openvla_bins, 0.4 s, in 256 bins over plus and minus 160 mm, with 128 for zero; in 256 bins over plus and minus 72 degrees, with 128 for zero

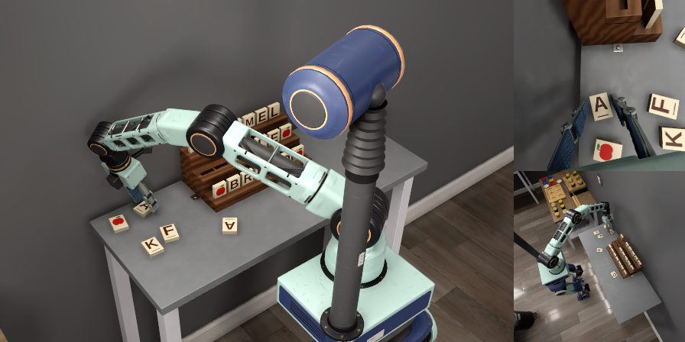R -316 83 1844, 21 58 79, 78 38 -49, 53. Base. Camera 1245, 0 -78 -62

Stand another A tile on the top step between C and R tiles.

128 131 130 128 128 128 98 128 128 128
